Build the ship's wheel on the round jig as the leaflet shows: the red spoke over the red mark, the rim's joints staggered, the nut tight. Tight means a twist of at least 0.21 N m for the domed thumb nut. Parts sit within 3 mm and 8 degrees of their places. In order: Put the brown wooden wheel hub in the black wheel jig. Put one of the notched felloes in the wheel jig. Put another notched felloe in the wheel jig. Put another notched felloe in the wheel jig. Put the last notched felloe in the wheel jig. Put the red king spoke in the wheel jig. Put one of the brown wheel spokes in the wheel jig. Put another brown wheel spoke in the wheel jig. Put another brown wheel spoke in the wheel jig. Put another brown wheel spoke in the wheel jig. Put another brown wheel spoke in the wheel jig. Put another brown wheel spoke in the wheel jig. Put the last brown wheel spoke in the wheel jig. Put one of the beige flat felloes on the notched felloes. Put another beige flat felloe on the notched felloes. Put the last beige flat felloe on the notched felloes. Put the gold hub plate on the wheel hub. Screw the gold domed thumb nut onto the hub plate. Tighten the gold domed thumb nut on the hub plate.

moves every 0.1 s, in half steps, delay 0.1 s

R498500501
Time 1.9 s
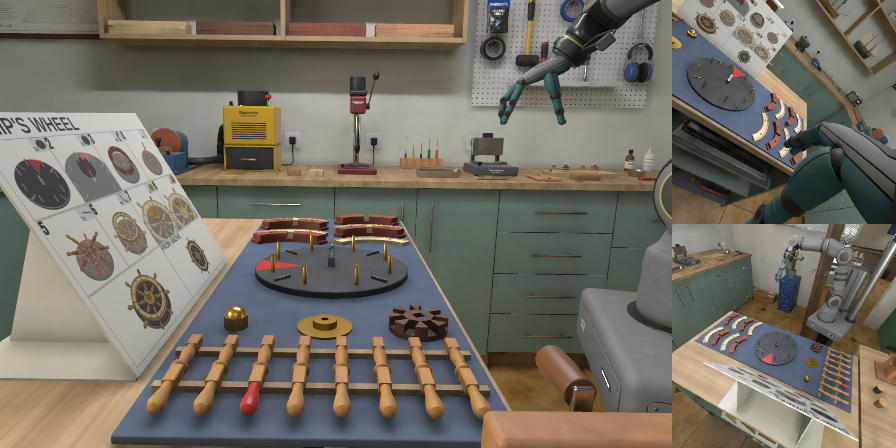C512 R593500482500600500405500530080t513490603i518589604m503590605e614455399

R498494501
R498480501e500482500
R498462501e500464500
R498450501e500448500
R498452501e500448500
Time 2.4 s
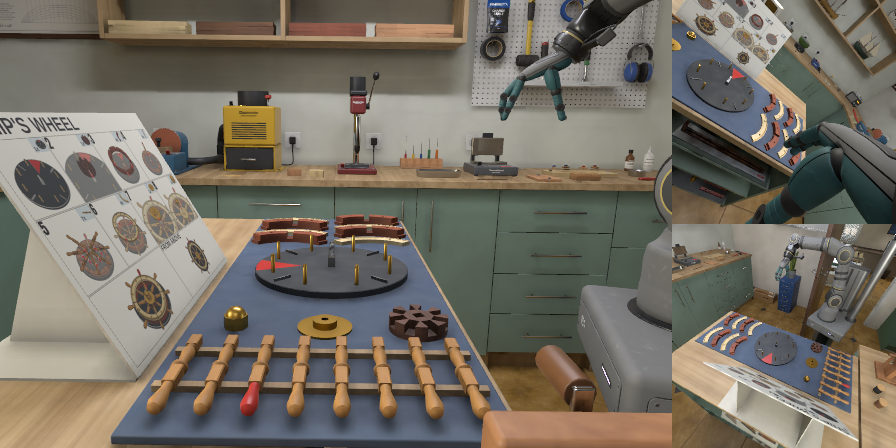C512 R593497482500600500405500530080t513490603i518589604m503590605e614452399

R498466501e500460500
hold
hold
hold
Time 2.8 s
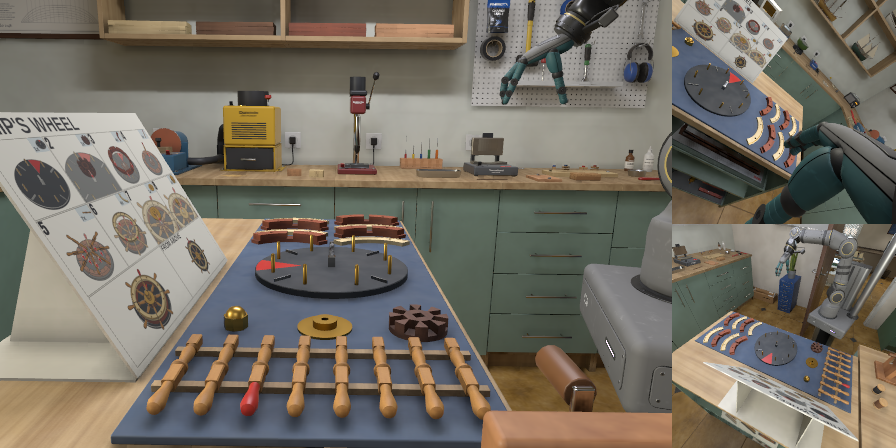C512 R593490482500600500405500530080t513490603i518589604m503590605e614445399

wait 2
Ri498500500m500490501
Ri497500500m500463490
Ri496500500m501451469
Ri497500500m502463462
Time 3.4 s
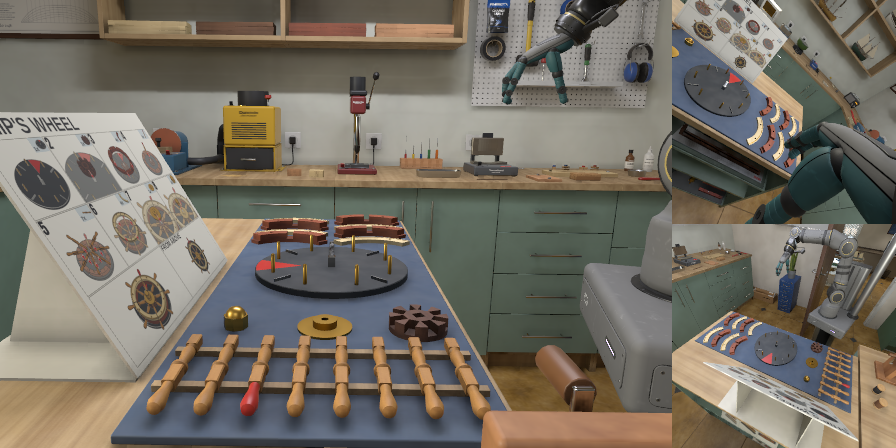C512 R593490482500600500405500530079t513490603i516589604m503575605e614445399

Rm501483471
Ri499500500
Rm500498494
Rm500500496
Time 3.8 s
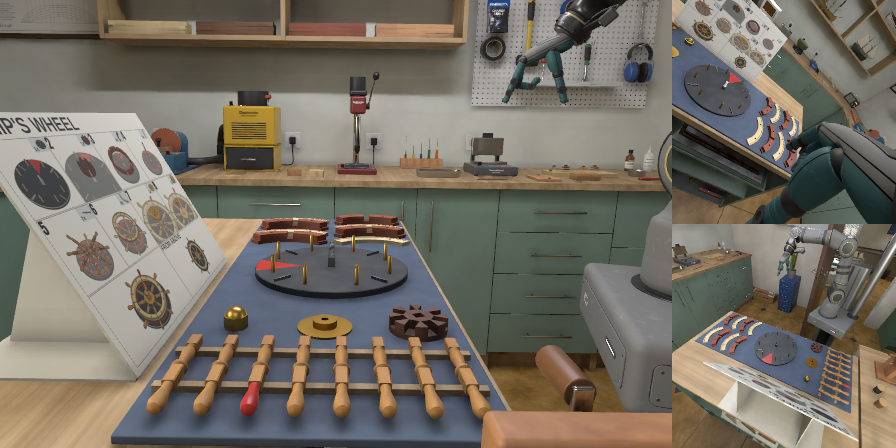C512 R593490482500600500405500530061t513490603i513589604m505537567e614445399

R492502499500498500500
R463516490499486498500
R406542470498464497500
R337576434495436496500
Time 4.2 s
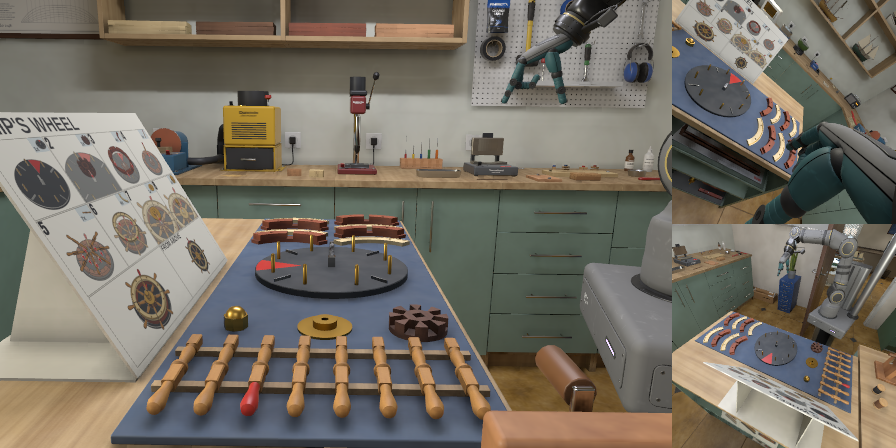C512 R591491482500600500404500529061t513489603i513589604m505537563e614445399

R281606381495408496500
R258630316492386496500
R271642254492372496500
R316640213490370497500
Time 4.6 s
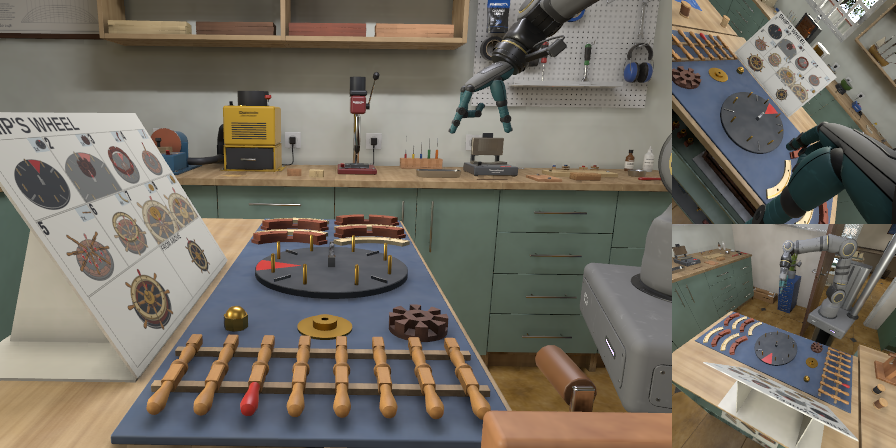C512 R555510460504600497404503474061t513489603i513589604m505537563e607446402

R377624205492378499500e462506498
R437600233491394502500
R479570297491420502500
R498542372494450502500
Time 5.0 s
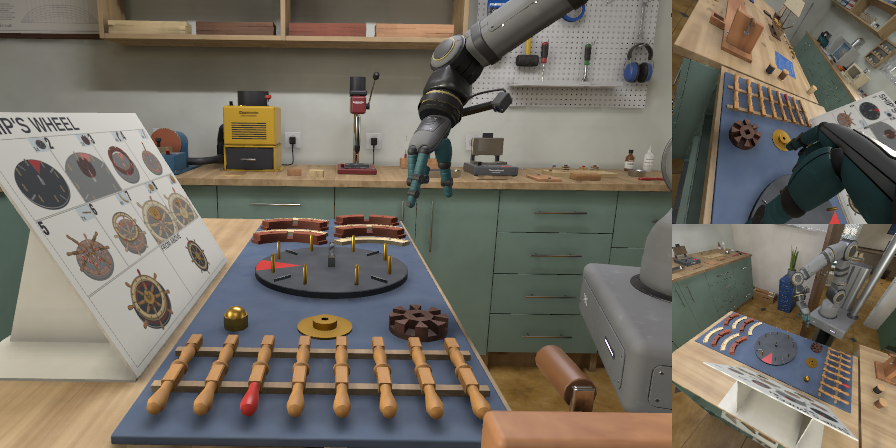C512 R534530413508600497442502418061t513489603i513589604m505537563e601447401

R503518440496476501500
R501506482
hold
hold
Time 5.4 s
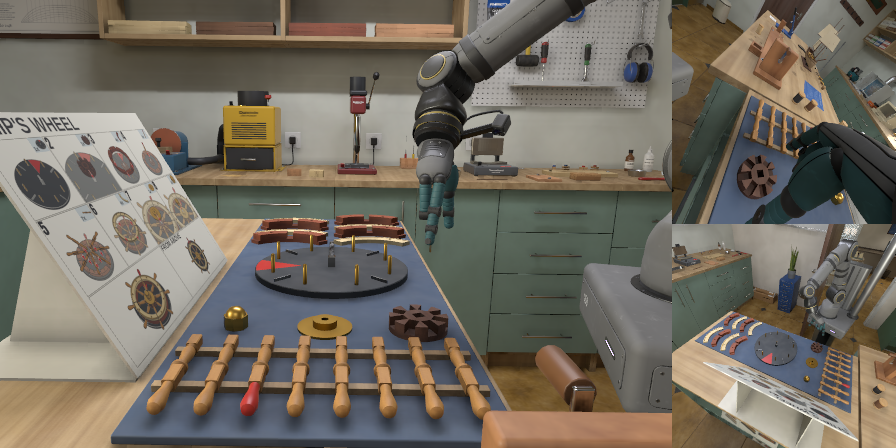C512 R535534401508600496456500410061t513489603i513589604m505537563e600447401

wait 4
R500498503
hold
hold
hold
R491510492t500501500i500499500
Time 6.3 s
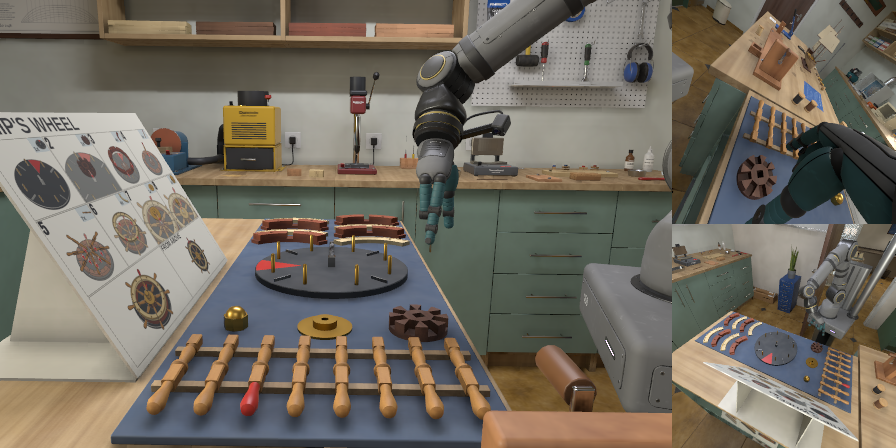C512 R535534402508600496456500410061t513489603i513589604m505537563e600447401

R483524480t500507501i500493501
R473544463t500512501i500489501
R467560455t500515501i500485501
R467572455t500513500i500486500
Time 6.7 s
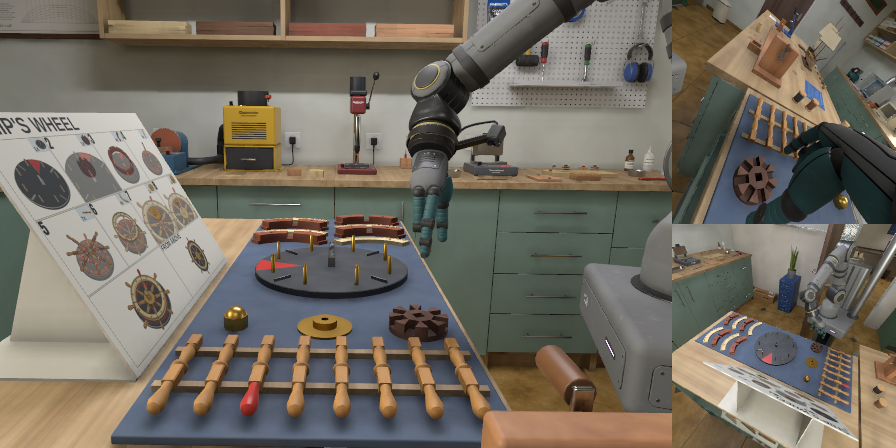C512 R531540397508600496456500410044t513501605i513577605m505537563e596448403

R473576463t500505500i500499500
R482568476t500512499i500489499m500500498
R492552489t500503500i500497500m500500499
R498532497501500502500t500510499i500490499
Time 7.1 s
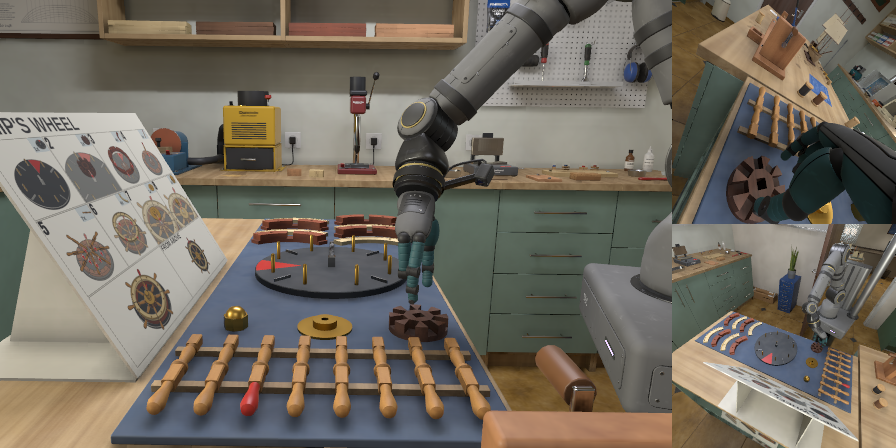C512 R527552392508600496456500410027t513512604i513566605m505537562e589452408

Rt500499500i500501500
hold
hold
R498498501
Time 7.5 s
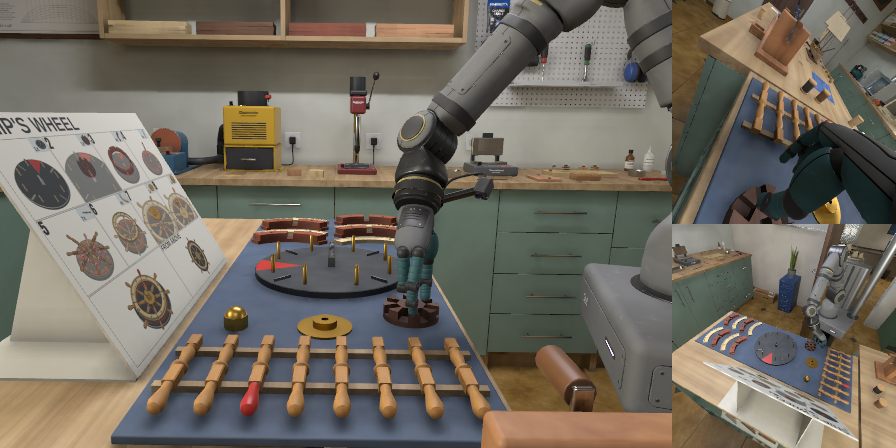C512 R527554391508600496456500410027t513512604i513566605m505537562e588453409

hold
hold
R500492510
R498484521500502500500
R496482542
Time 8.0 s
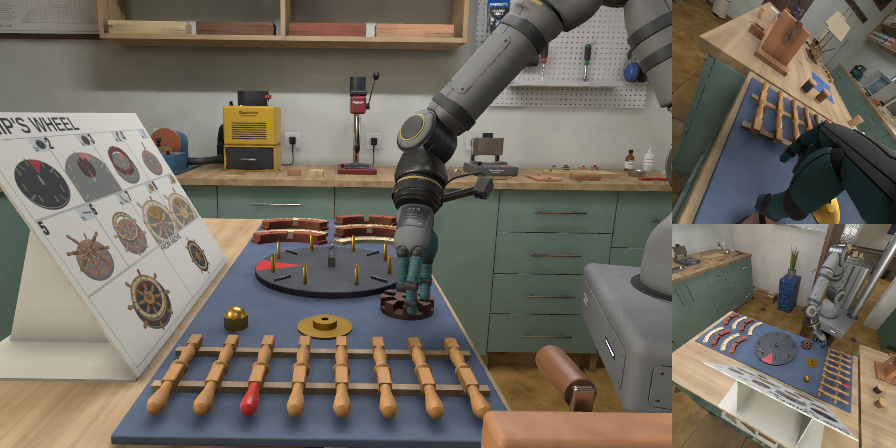C512 R527553392508600496456500410028t513511604i513567605m505537562e588452409

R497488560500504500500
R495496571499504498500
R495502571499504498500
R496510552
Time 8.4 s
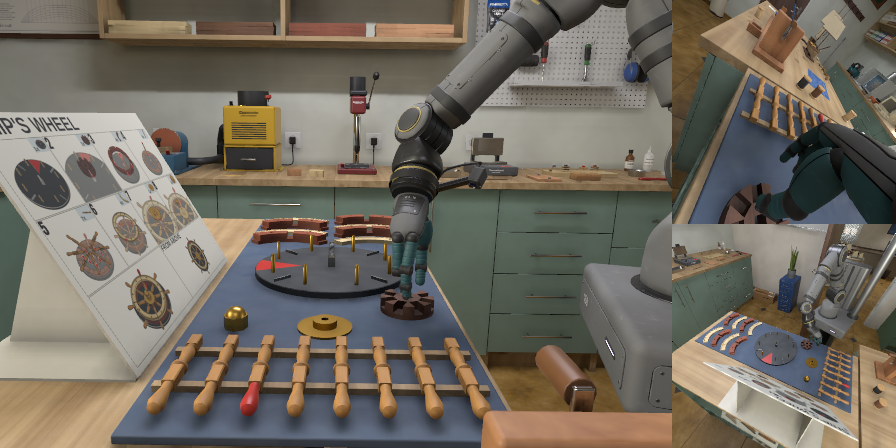C512 R527551402508600496454500411028t513511604i513567605m505537562e588453412

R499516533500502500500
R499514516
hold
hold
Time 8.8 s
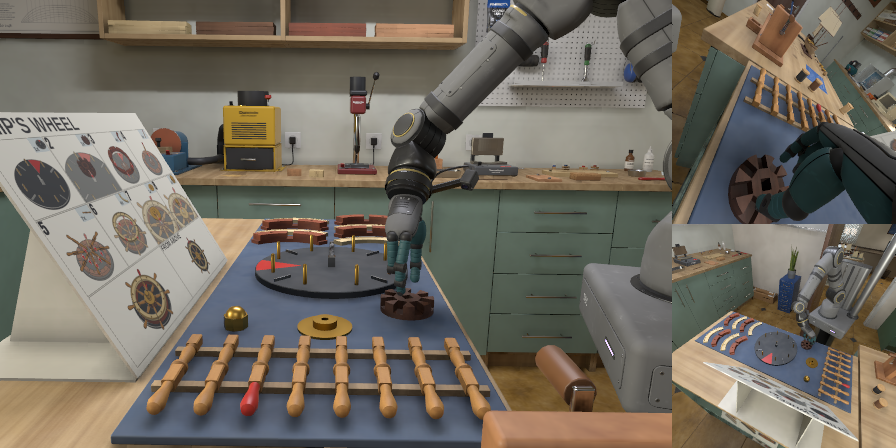C512 R526553407508600496453500412028t513511604i513567605m505537562e587455414

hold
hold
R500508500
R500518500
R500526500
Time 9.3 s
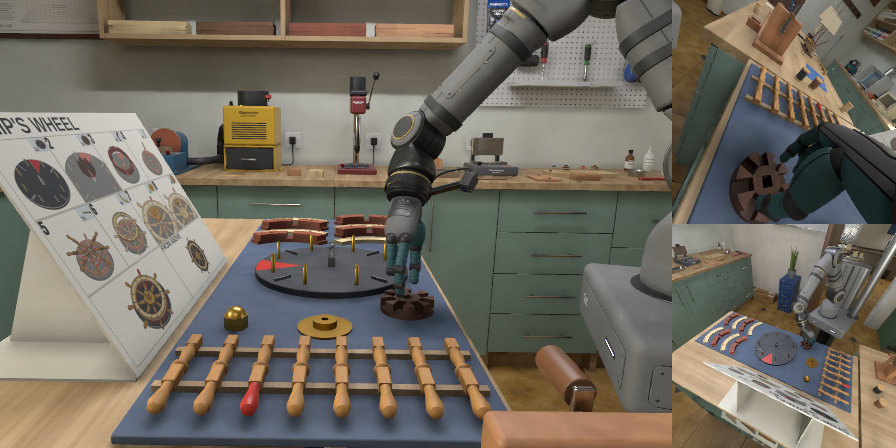C512 R526555407508600496453500412028t513511604i513567605m505537562e586455415

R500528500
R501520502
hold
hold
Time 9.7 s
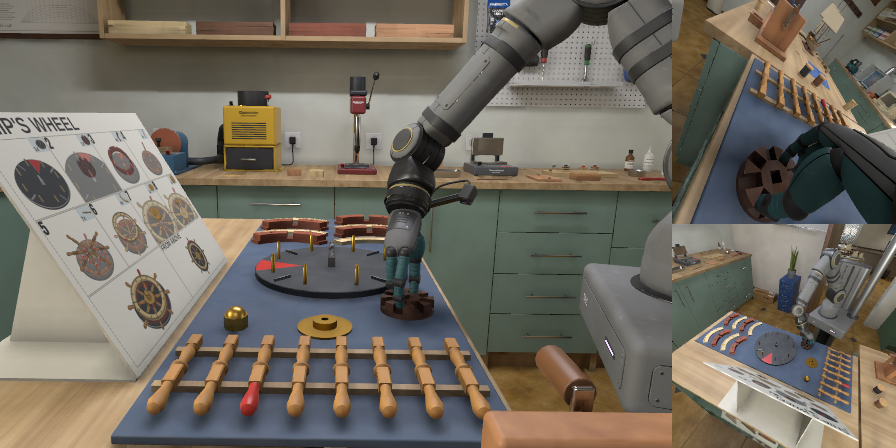C512 R526558407508600496453500412028t513511604i513567605m505537562e585457416

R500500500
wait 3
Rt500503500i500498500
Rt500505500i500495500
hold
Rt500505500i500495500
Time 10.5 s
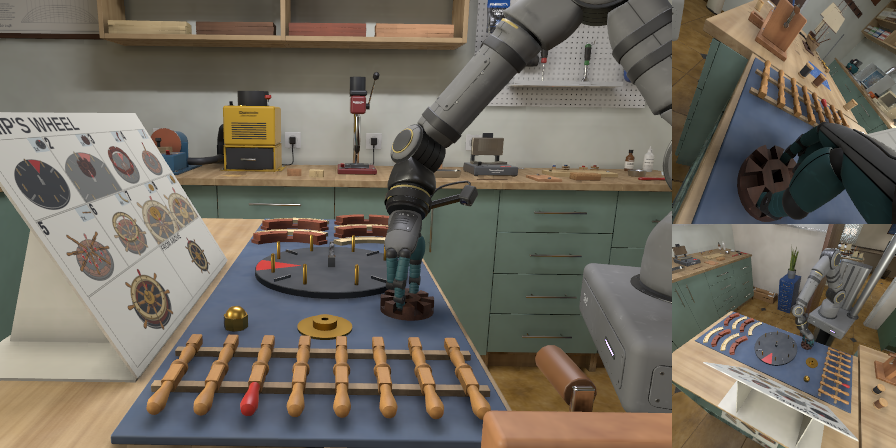C512 R526558407508600496453500412023t513514604i513563605m505537562e585457416

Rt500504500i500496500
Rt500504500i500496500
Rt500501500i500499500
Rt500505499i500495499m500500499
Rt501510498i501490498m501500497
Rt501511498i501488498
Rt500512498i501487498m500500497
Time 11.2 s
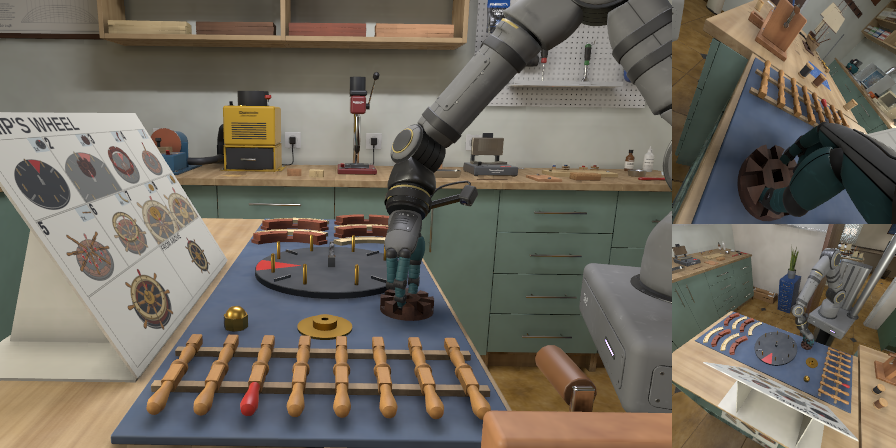C512 R526558407508600496453500412018t513518604i513560605m505537559e585457416

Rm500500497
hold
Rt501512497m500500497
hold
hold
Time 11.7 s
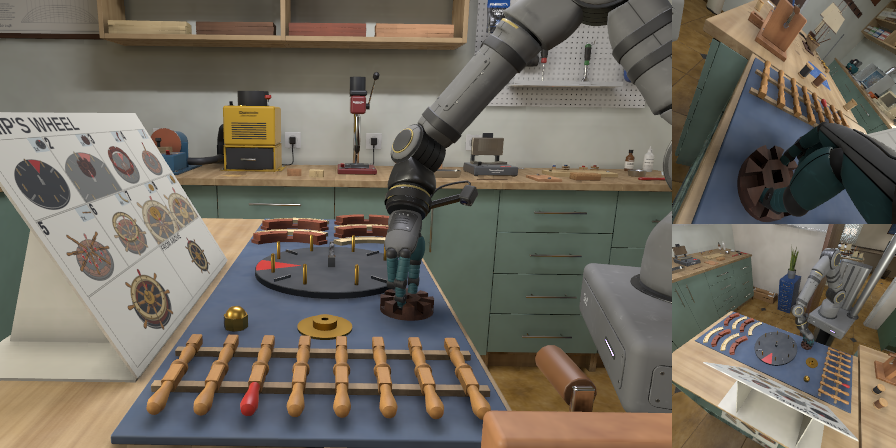C512 R526558407508600496453500412018t513518604i512560606m505537555e585457416

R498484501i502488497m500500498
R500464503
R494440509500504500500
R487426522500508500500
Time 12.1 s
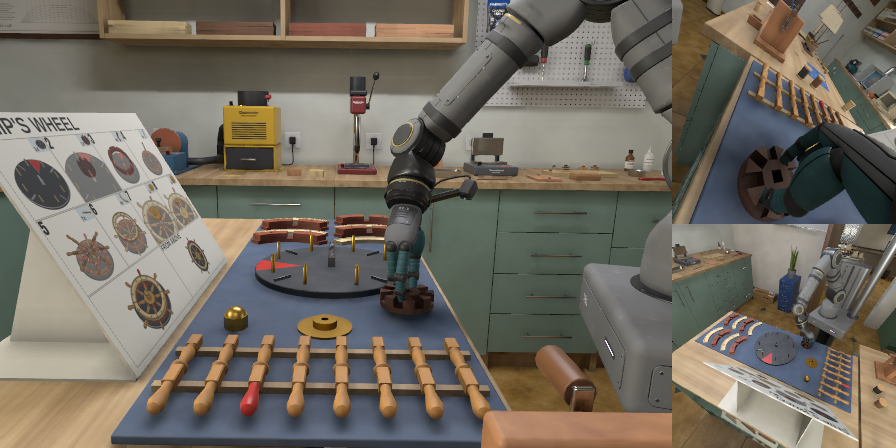C512 R526555407508600496453500412018t512518604i513560605m505537554e586456415

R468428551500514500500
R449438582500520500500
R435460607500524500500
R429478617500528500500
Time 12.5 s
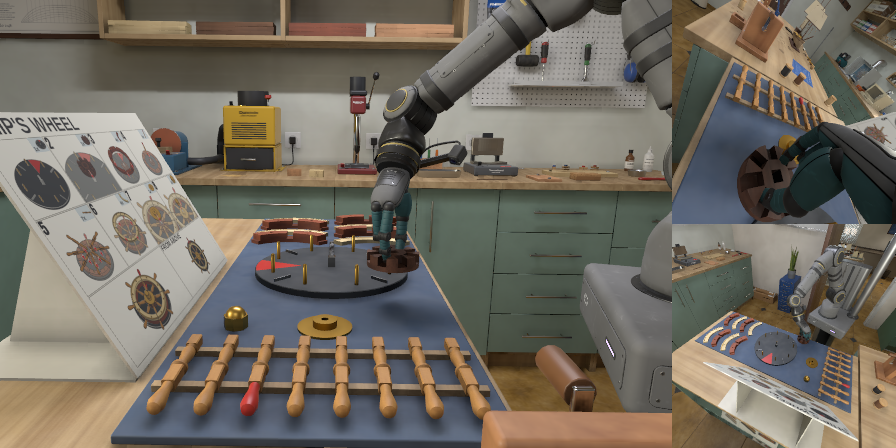C512 R519543419507600495444500417018t512518604i513560605m505537553e587455415

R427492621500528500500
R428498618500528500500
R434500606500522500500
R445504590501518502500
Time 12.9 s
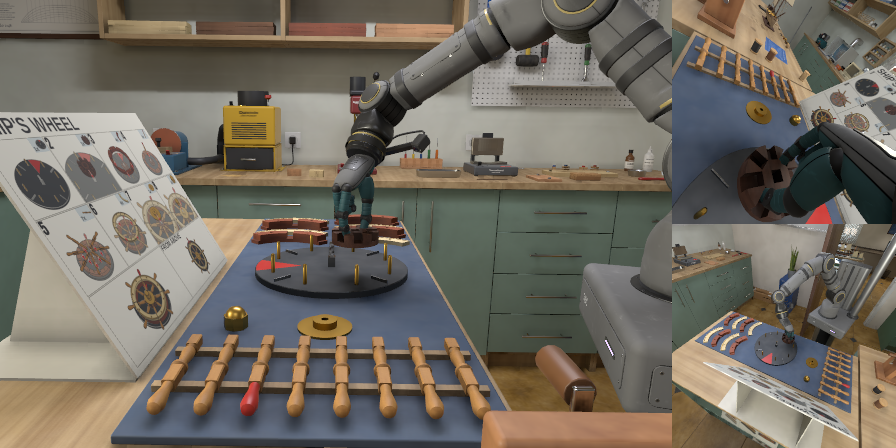C512 R507542439507600494432500427018t512518604i513560605m505537553e580465424

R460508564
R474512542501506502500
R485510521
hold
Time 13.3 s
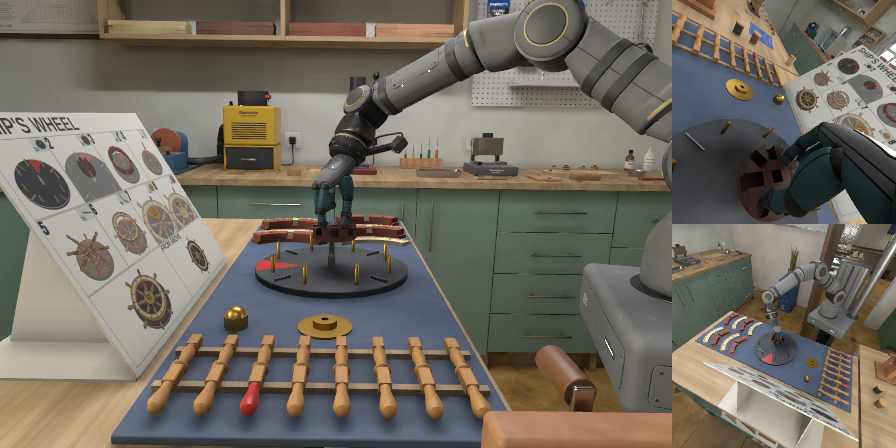C512 R501543447507600493428500430018t512518604i513560605m505537553e575472428

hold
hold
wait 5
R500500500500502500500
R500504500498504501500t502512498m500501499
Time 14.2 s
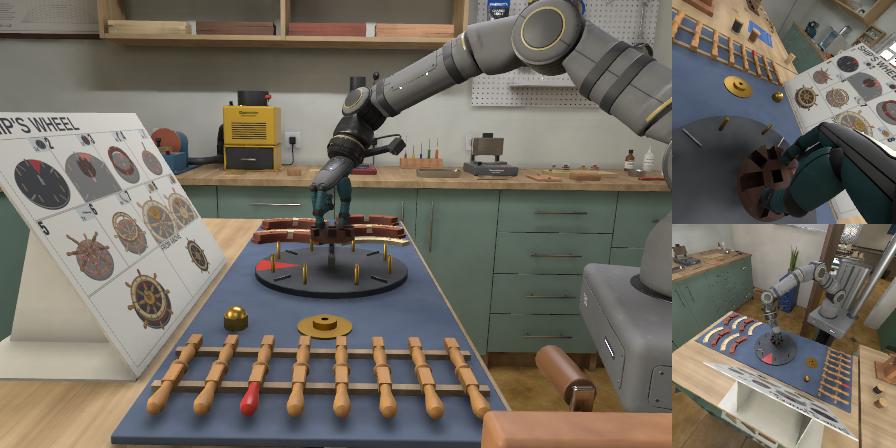C512 R501543448506600494428500430018t512518604i513560605m505537553e575472428

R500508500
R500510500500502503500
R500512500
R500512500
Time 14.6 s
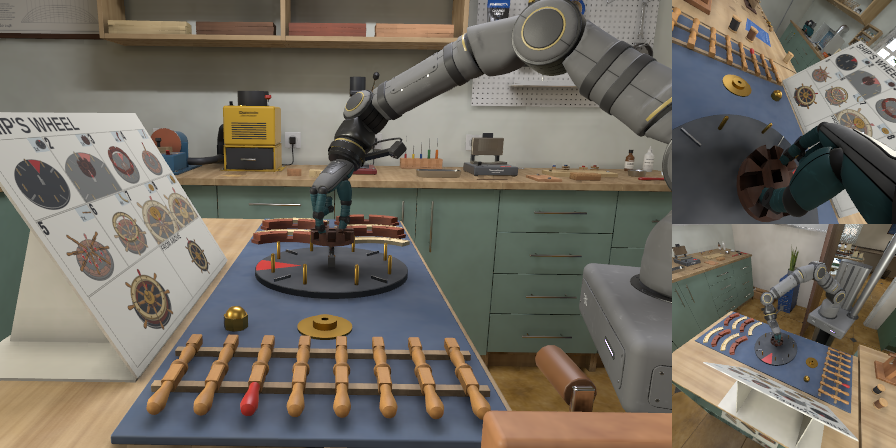C512 R501545448505600493427499431019t513517604i513560605m505538552e575472429

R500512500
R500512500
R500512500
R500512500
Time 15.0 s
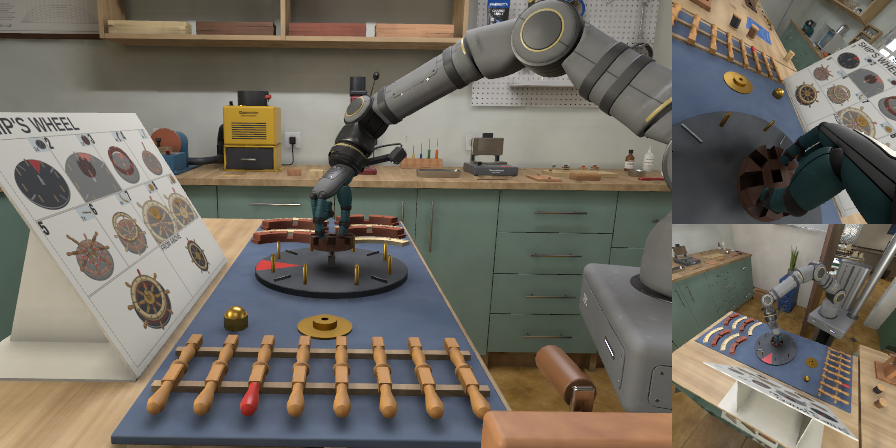C512 R501547447505600493427499431019t513517604i513560605m505538552e575473429

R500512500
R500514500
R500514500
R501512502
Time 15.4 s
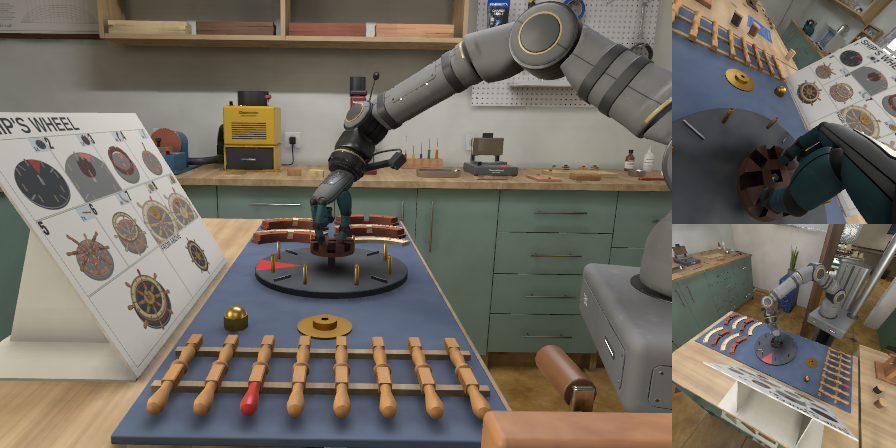C512 R501550447505600493427499431019t513517604i513560605m505538552e575474430

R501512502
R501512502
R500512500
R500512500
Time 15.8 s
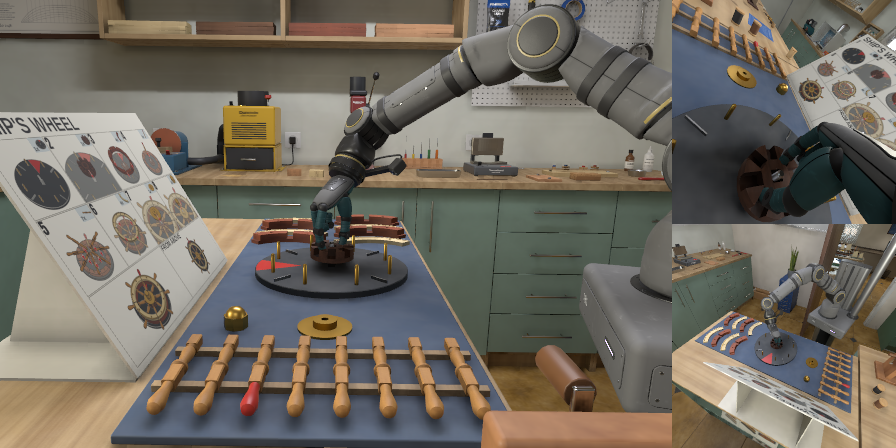C512 R501552448505600493427499431019t513517604i513560605m505538552e575474430

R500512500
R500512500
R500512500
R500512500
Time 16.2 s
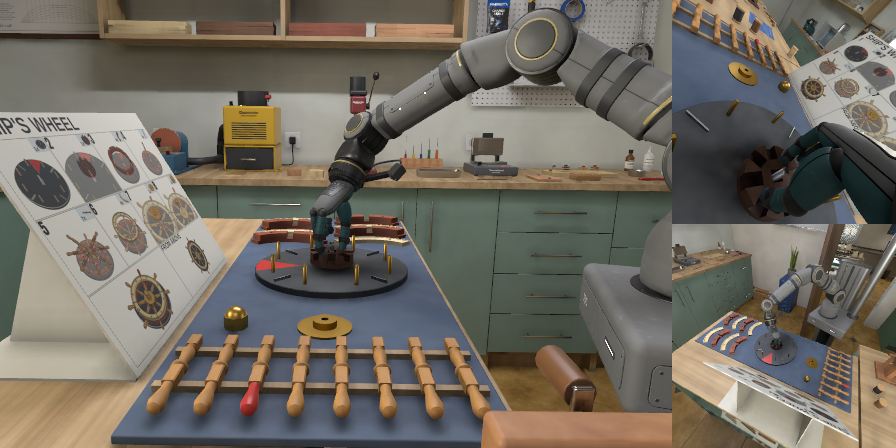C512 R501554447505600493427499431019t513517604i513560605m505538552e574475431

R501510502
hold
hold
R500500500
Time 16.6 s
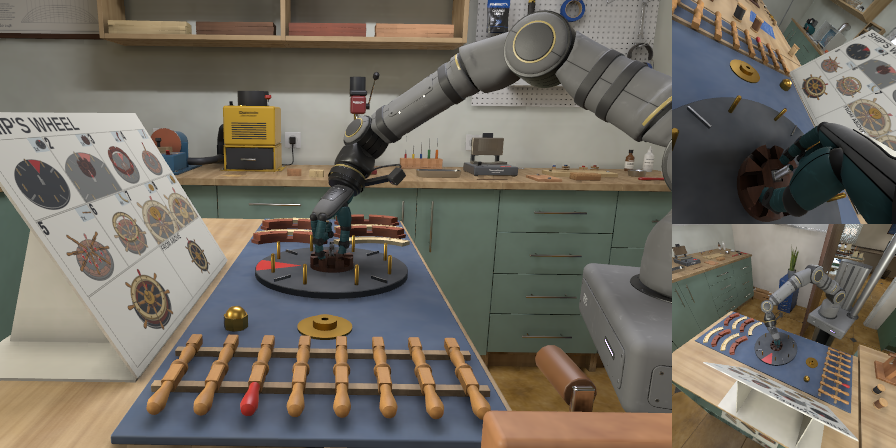C512 R501555448505600493427499431019t513518604i513560605m505538552e574476431

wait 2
Rt500506499i500494499
Rt500501500i500500501
Rt500499500i500501500
Rt500498500i500501500
Rt500498500i500502499
Rt500497500i500503500
Rt500497500
Rt500497500
Rt500497500
hold
R500492500t501498500
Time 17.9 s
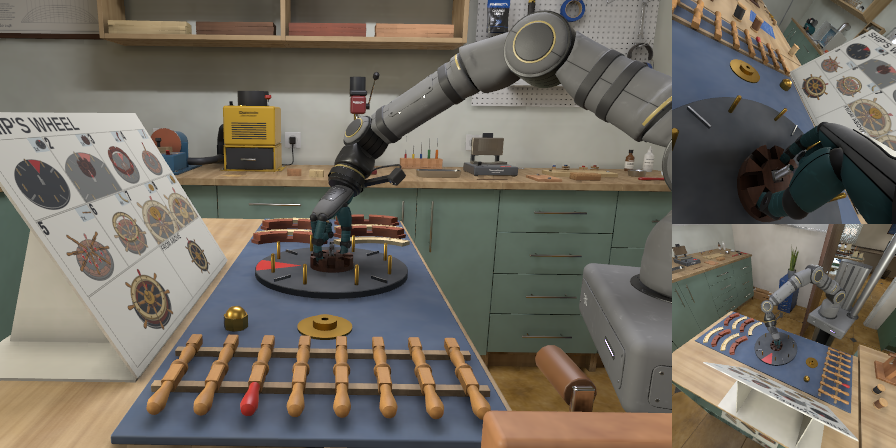C512 R501555448505600493427499431027t513512604i513565606m505538552e574476431

R500480500
R500460500
R500440500t500501500
R500426500i500501500m500499503
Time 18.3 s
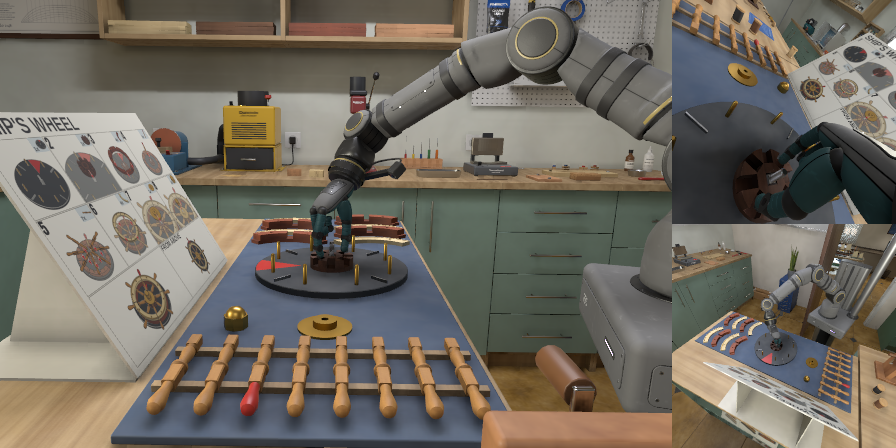C512 R501552448505600493427499432028t514511604i513565606m505538552e574475430

R500418500t499502500m500500505
R500432500m500500505
R500458500m500500505
R501482502m500500504
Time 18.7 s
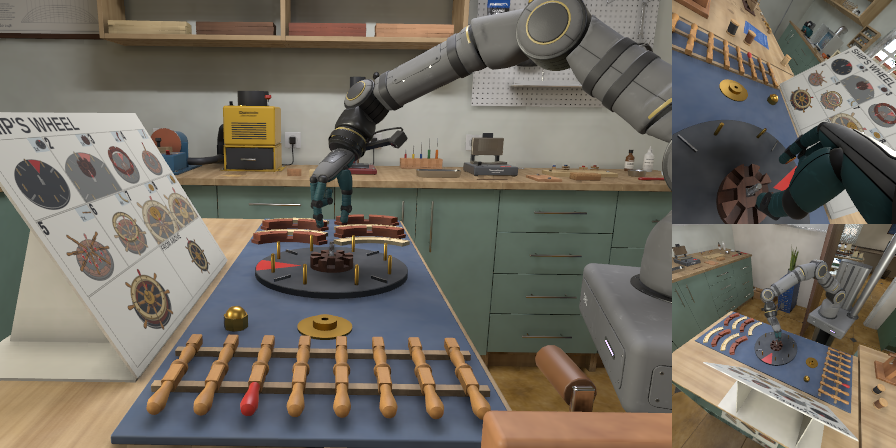C512 R501539447505600493427499431026t513513604i513565606m505537557e576470428

Rm500499504
hold
R500500500
B500499501
B502493505
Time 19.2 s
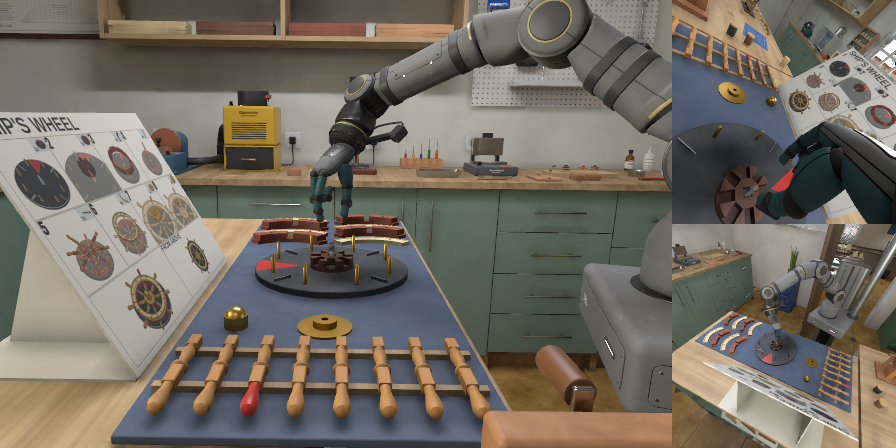C512 R501538448505600493427499431025t513513604i513565606m505536562e577470428

B507483513
B512470522
B516458530
B520448537
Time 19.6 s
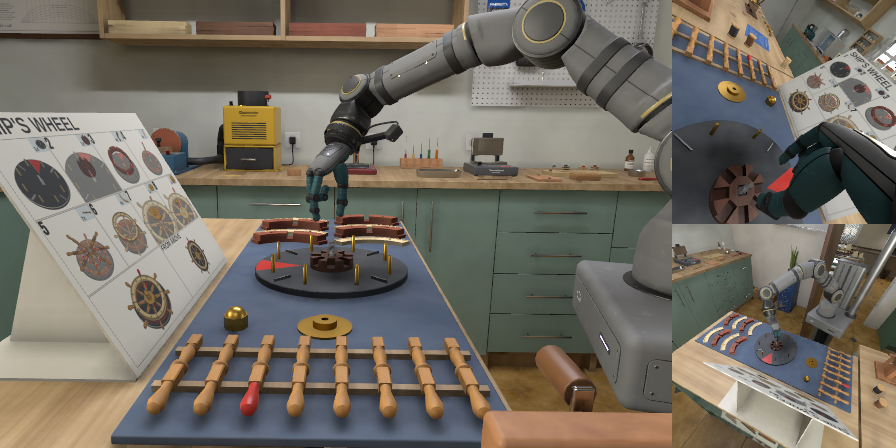C512 R498538450505600494430499428025t513513604i513565606m505536562e574470437

B523442542
B524439545
B524439545
B523442543
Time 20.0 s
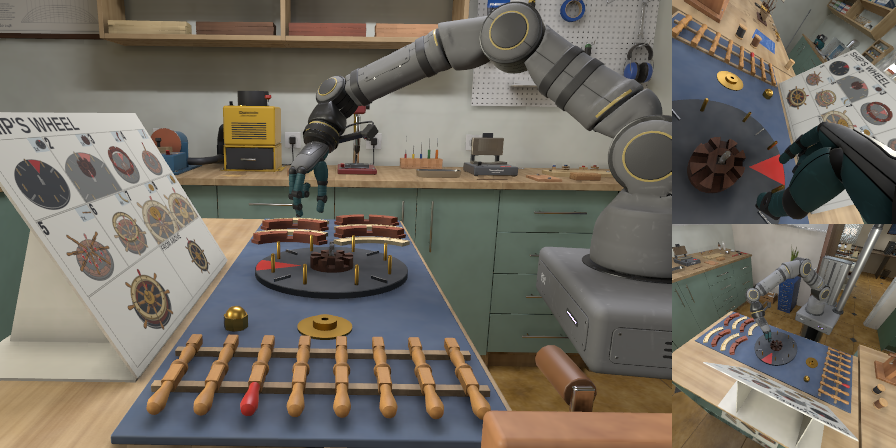C512 R490538459506600494438499421025t513513604i513565606m505536562e568470451

B521448538
B517457531
B512468523
B507481514
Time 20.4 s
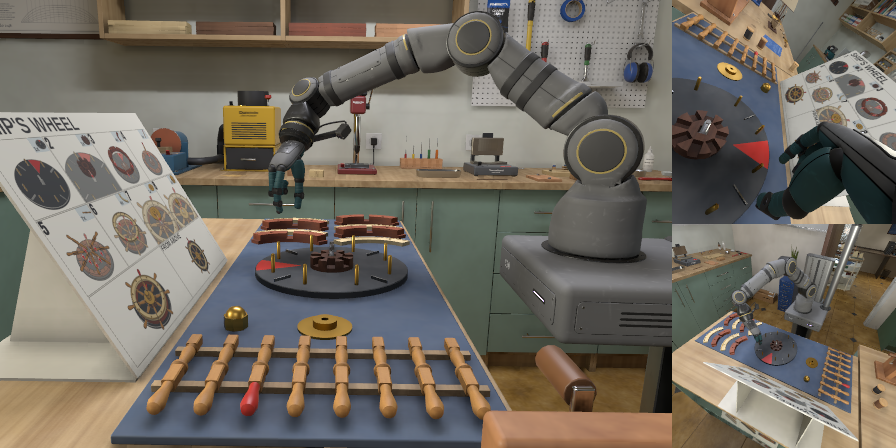C512 R481538467507600495447499415025t513513604i513565606m505536562e559470467

hold
hold
hold
hold
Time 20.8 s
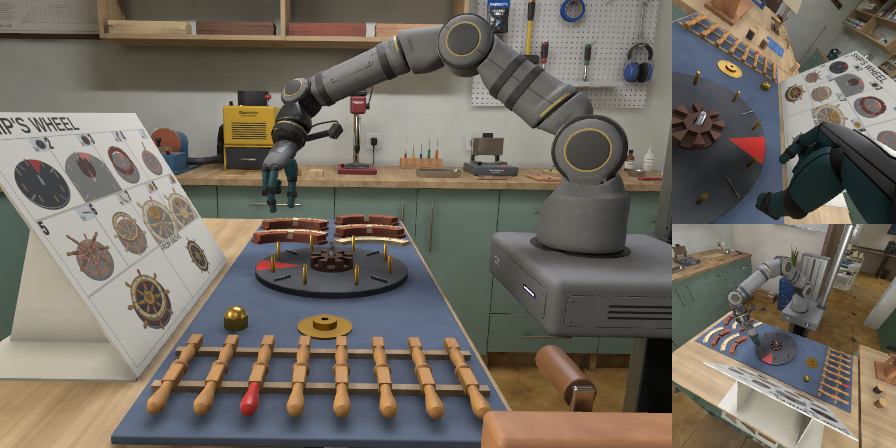C512 R479538468507600495449499414025t513513604i513565606m505536562e557470470

hold
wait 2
Ri500501500m500500501
Rt500496501i500506501m500500507
Rt500488501i502514501m499508525
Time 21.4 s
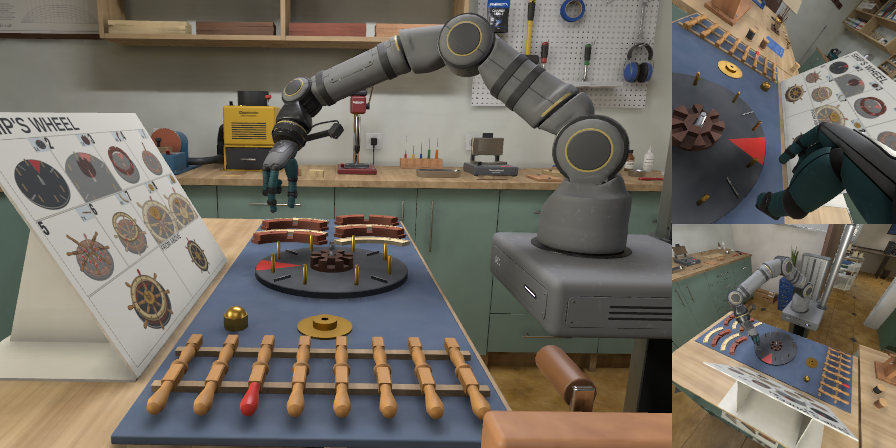C512 R479538468507600495449499414025t513513604i513566606m505536562e557470470

Rt500481500i504519499m498531539
Rt500481498i505517498m499551534
Rm499545517
Rm500524502
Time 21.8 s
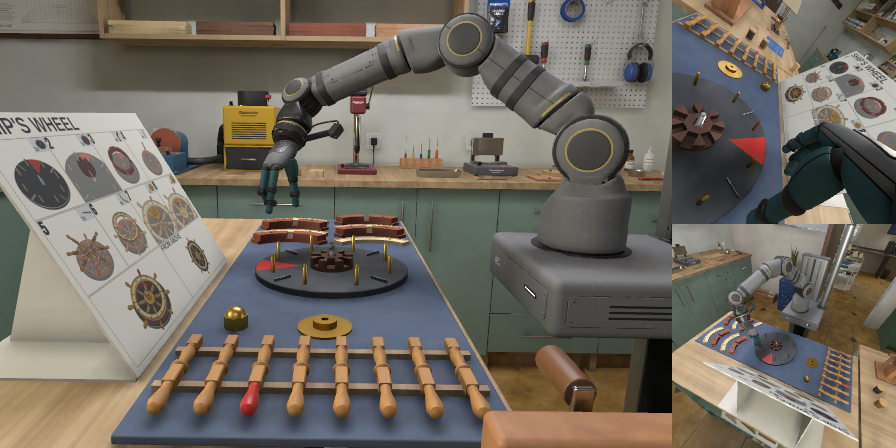C512 R479538468507600495449499414066t513495605i516585605m504563602e557470470

Rm500509499
Rm500504500
R503500508500502500500t500504501i500496500m500495500
R511500522500510500500t500510501i500490500m500488500
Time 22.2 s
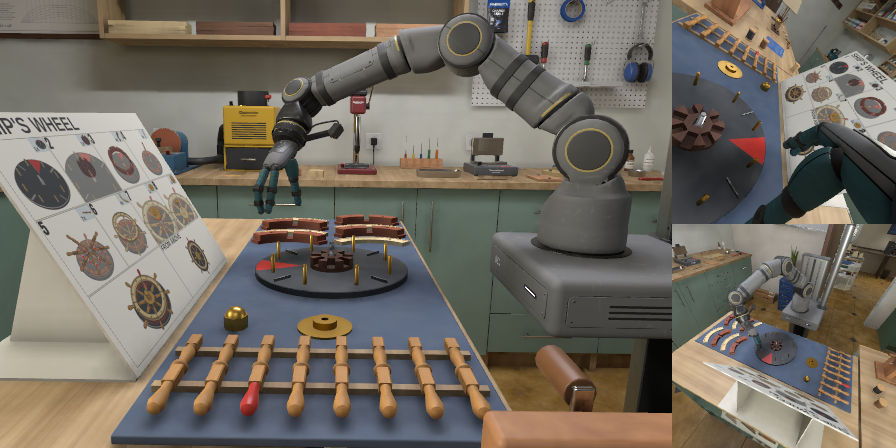C512 R479538468507600495449499414080t513489603i518587605m504589605e557470470

R521500542500522500500t500513501i500490500m500488500
R532498563501536502500t500513500i500493499m500488500
R538498579501548502500t500511500i500492499m500488500
R544498590501560502500t500512500i500489500m500488500
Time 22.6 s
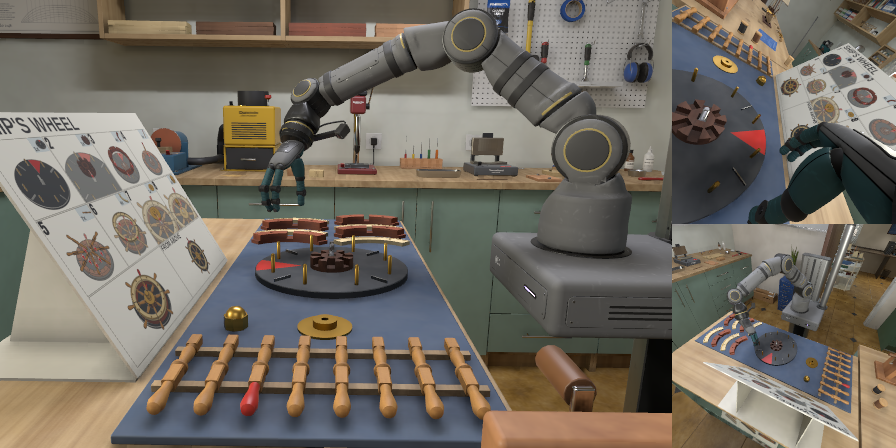C512 R482538474506600494441499420060t513502605i518576606m504576605e560467471

R546498593503568500500t500506500i500489500m500495500
R546498593503574500500t500504500i500495500m500495500
R544498587503576500500t500503500i500497500
R542500584503576500500t500503500
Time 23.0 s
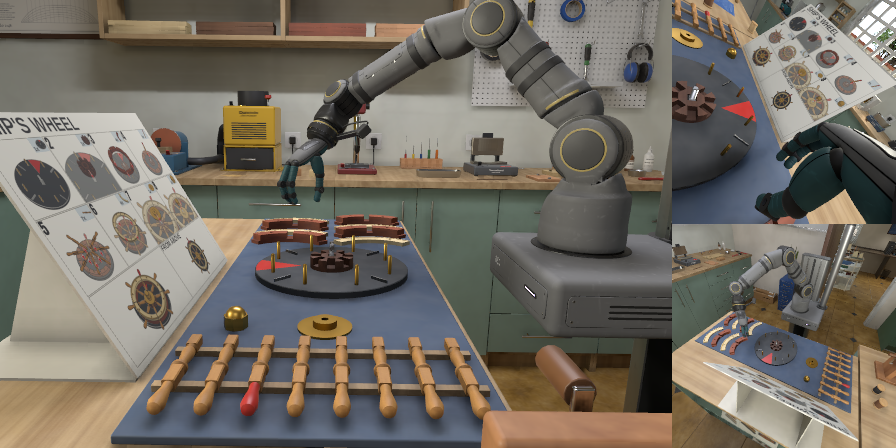C512 R489538489503600494415499447040t513512605i518564605m504565605e570460472

R539500580503576500500t500505499i500495499
R537500577503574500500t500501500i500499500
R539498576503576500500t500501500
R537498574504576499500
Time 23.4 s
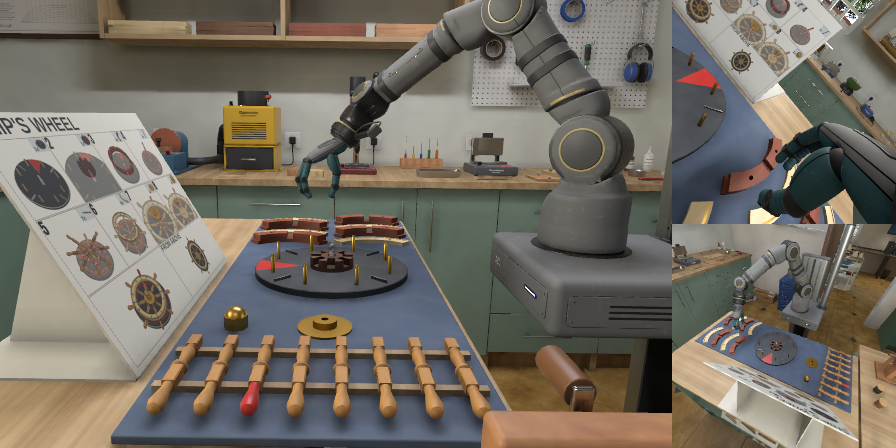C512 R496538503500600495401499489033t513516604i518561605m504563605e576455469

R536500573503576498500i500501500
R535500574503574498500
R535500574503574498500
R536500575503574498500
